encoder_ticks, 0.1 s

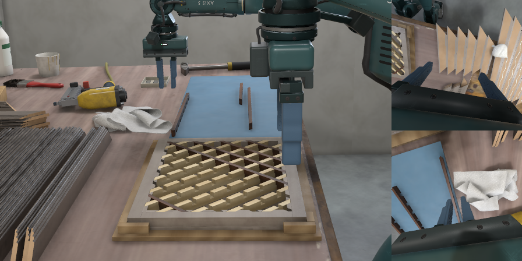R joints 87 46 -84 43 -95 91 -91, 580 -471 120, 0 0 -100, 100 -2 0, 20. L joints 1 96 22 114 106 -108 27, 328 420 266, 0 -1 -100, 1 100 -1, 110. Torso joints 364. Base. Camera 379 1170 516, 8 -95 -30, -100 -7 -4
3035,2570,1094,2543,972,3080,1009,20,2061,3139,2296,3348,3252,821,2360,110,364,0,0,2048

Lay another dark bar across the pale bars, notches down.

3035,2570,1094,2543,972,3080,1009,20,2061,3139,2296,3348,3252,821,2360,110,364,0,-29,2048
